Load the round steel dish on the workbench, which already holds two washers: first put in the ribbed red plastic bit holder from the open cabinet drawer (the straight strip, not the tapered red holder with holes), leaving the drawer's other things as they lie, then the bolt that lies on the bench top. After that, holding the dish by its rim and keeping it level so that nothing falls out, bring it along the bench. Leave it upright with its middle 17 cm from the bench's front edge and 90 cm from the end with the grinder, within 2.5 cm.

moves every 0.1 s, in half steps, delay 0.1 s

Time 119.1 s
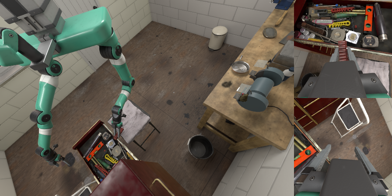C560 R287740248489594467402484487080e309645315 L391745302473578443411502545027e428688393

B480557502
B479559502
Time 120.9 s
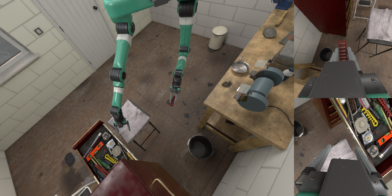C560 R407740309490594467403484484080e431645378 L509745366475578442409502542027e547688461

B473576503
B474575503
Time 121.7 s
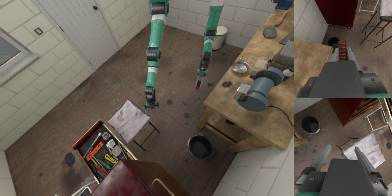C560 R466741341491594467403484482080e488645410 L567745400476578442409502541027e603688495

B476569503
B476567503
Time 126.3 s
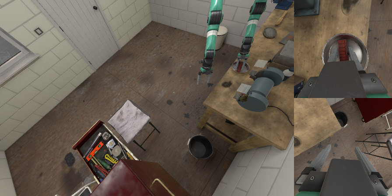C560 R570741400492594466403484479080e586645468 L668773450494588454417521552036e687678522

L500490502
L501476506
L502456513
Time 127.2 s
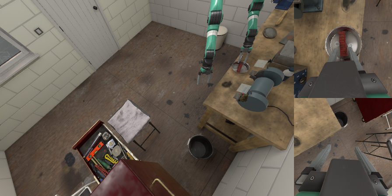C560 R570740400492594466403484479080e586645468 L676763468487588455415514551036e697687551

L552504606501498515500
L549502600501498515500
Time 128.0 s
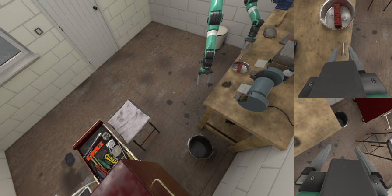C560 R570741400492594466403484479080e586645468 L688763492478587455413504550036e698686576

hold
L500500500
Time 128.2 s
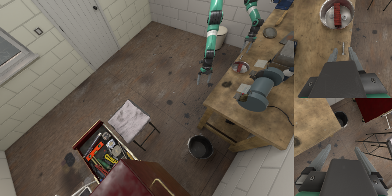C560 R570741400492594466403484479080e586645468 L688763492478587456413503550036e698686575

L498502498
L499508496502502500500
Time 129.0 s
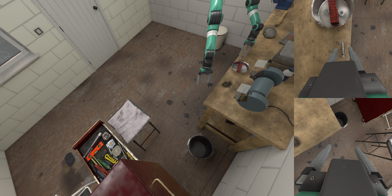C560 R570741400492594466403484479080e586645468 L686774490475590464418500558036e699688564

L500530498
L500516500
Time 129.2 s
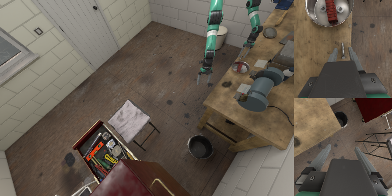C560 R570741400492594466403484479080e586645468 L686777489476591465419500558036e699688561

hold
hold
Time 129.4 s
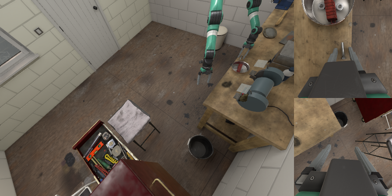C560 R570741400492594466403484479080e586645468 L686778489476591465419500558036e699688561

hold
L500500500500500500464
hold
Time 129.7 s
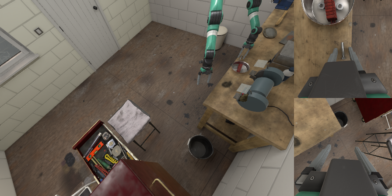C560 R570741400492594466403484479080e586645468 L686778489476591465419500558036e699688561

hold
hold
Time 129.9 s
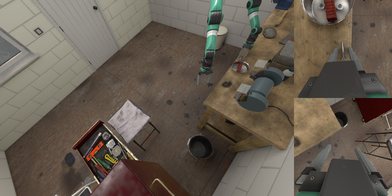C560 R570741400492594466403484479080e586645468 L686778489476591465419500558021e699688561

hold
hold
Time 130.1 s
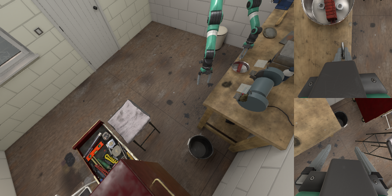C560 R570741400492594466403484479080e586645468 L686778489476591465419500558008e699688561

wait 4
L500488500498500502500
L500474500494500501500
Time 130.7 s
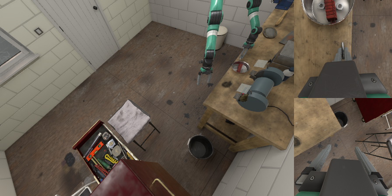C560 R570741400492594466403484479080e586645468 L686778489476590465419500558008e699688561

L500452500489500502500
L495436493485500503500
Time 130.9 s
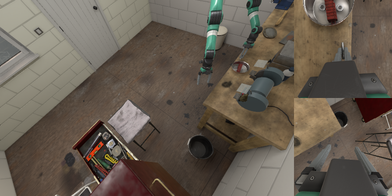C560 R570741400492594466403484479080e586645468 L686775489475590463419501558008e699688565

L479434473487498503500
L459446449493496503500
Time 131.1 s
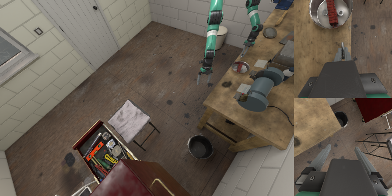C560 R570741400492594466403484479080e586645468 L685768488475587458418504558008e699687568

L442468425500494500500
L432486411506494499500
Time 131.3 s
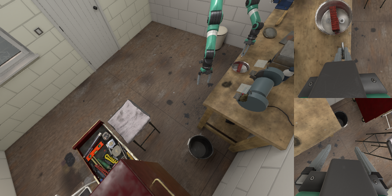C560 R570741400492594466403484479080e586645468 L681764482475587457417504556008e700688564

L427498406510494500500
L427502406510494500500
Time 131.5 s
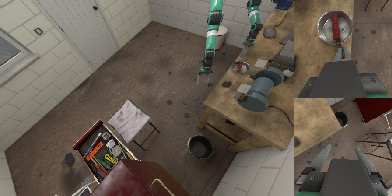C560 R570741400492594466403484479080e586645468 L676764476476588459416503555008e699688554

L433510417510494500500
L444522432508494500500
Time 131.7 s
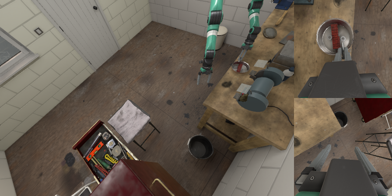C560 R570741400492594466403484479080e586645468 L668765465477590462415501553008e696686543

L466534456
L486544481
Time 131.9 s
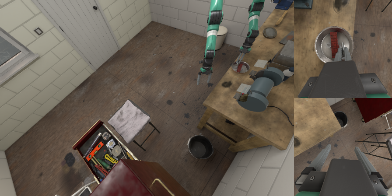C560 R570741400492594466403484479080e586645468 L664767461478590463414500552008e692684535

L498542498
L500532502500500500512
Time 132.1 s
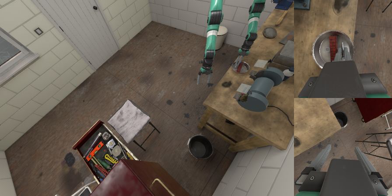C560 R570741400492594466403484479080e586645468 L663771460478590464414500551008e691683531

L500516500
hold
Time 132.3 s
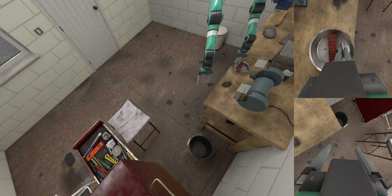C560 R570741400492594466403484479080e586645468 L663773460478590463414500551018e691682530

L502502502
hold
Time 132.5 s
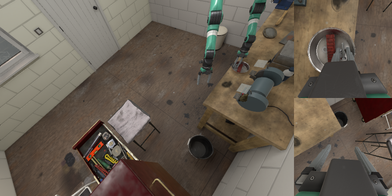C560 R570741400492594466403484479080e586645468 L663774460478590463414500551020e691682529

hold
hold
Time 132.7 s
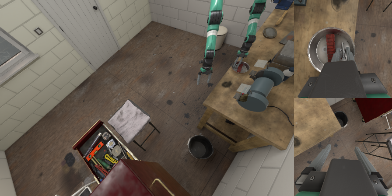C560 R570741400492594466403484479080e586645468 L663774460478590463414500551020e691682530

L502488502
L504474503
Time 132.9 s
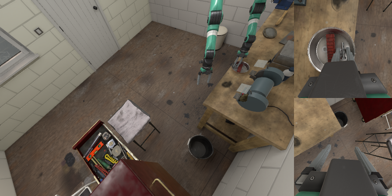C560 R570740400492594466403484479080e586645468 L663773460478591464414500551020e691682530

L509458506500496502500
L517448508499488506500
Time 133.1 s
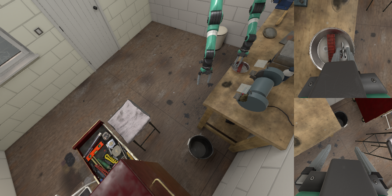C560 R570741400492594466403484479080e586645468 L664770460478590463414500551020e692683534

L527458509500478510500
L535476507501468515503
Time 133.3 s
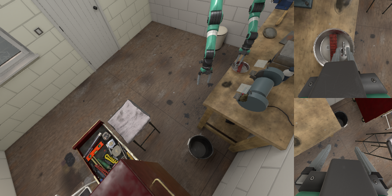C560 R570741400492594466403484479080e586645468 L666765461478590462411498546020e694685538

L540494506505462517500
L540500504505460517500
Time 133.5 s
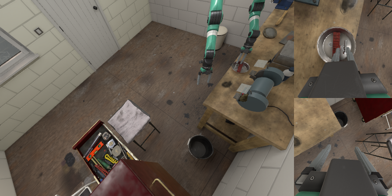C560 R570741400492594466403484479080e586645468 L669764462477589460407492535023e695686541

L542502506505460515500
L540502504505460515500
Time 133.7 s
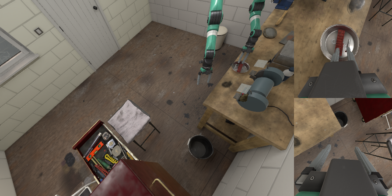C560 R570740400492594466403484479080e586645468 L674764462478588459403486520023e697686543

L542502506505460517500
L540500504505460517500
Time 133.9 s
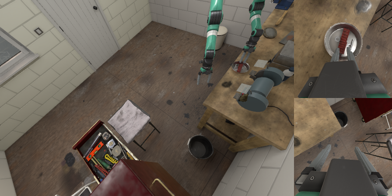C560 R570740400492594466403484479080e586645468 L677765463478588458402481511023e697687544

L540500506505460515500
L540502506505460515503
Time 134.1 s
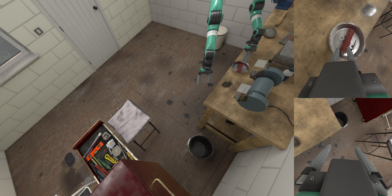C560 R570741400492594466403484479080e586645468 L681765463480588456403475495023e698687546

L540502506505462515500
L540502504505464515500
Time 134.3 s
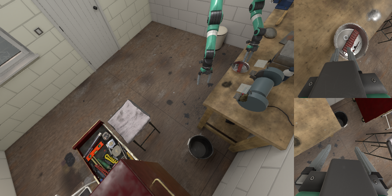C560 R570741400492594466403484479080e586645468 L684765464480587456405471486026e699687547

L532500504503470513500
L522502502502478509500
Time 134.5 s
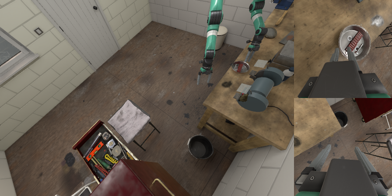C560 R570741400492594466403484479080e586645468 L687765464481587455409467476026e699687548

L512500502
hold
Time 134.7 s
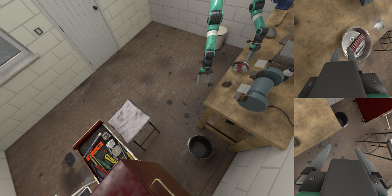C560 R570741400492594466403484479080e586645468 L689765464481587454411466471026e699687548

hold
hold
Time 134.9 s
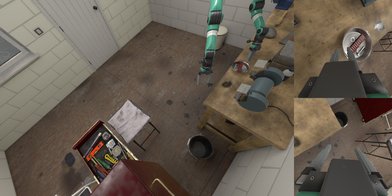C560 R570741400492594466403484479080e586645468 L689765464482587454411466471026e699687549

L499508496
L498516491
L495526485
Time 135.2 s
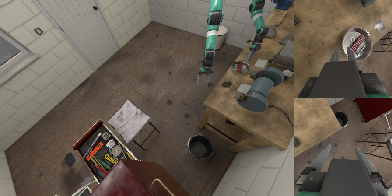C560 R570741400492594466403484479080e586645468 L689766464482587454410466471026e699687547

L493530482
L493532482
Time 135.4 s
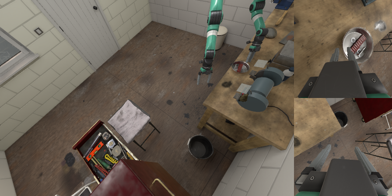C560 R570741400492594466403484479080e586645468 L688768463482587454410466471026e699687544

L495530485
L497526487
